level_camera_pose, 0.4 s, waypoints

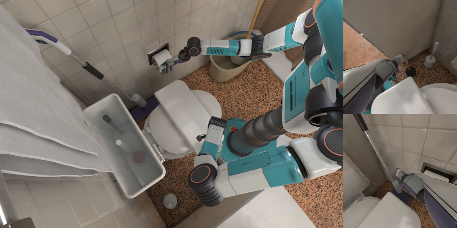R -12 996 564, -17 75 -63, -78 30 56, 0, tips 65 96 79, 23 89 110, 5 93 116, -13 87 111, -33 77 96. L 170 1046 169, -37 92 15, -51 -34 79, 0, tips 65 -96 80, 23 -89 109, 5 -93 116, -13 -87 111, -33 -77 96. Camera 1177, 0 95 32, 100 0 0
R497749391483575437422530556000t500500500i500500500m500500500r500500500l500500500 L543761292463592515449466579000t500500500i500500500m500500500r500500500l500500500

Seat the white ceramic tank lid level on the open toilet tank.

R498768392484579441425529560000i500498500m500498500r500498500l500498500 L548770291460591510461473588000i500502500m500502500r500502500l501502500
